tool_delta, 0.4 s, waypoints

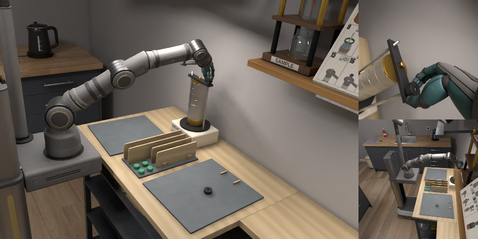R 172 491 1429, 24 96 13, 39 -22 90, 29, tips 12 17 105, 20 59 105, 6 58 105. Base. Camera 1663, 4 44 90, 100 -8 0

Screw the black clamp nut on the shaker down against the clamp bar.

R500500500501500567483t502515497i499495499m500496498 B501500500
